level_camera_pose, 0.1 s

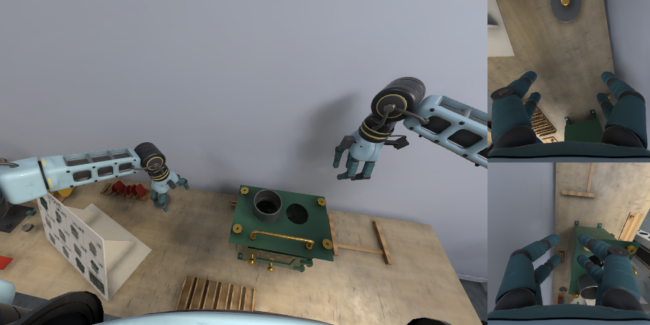R 291 399 305, 0 100 0, -6 0 -100, 26, tips 19 -21 131, 19 21 131, -19 21 131, -19 -21 131. L -272 598 335, 0 100 0, 54 0 84, 93, tips 19 55 131, 19 -54 131, -19 -54 131, -19 55 131. Base. Camera 785, 0 77 64, 100 0 0
R573600326500600500494500400026t500500500i500500500m500500500r500500500 L432650334500600500554500584093t500500500i500500500m500500500r500500500 B500500500

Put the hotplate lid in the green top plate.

Rt500499500i500501500 L428653335500600500555500583093r500501500
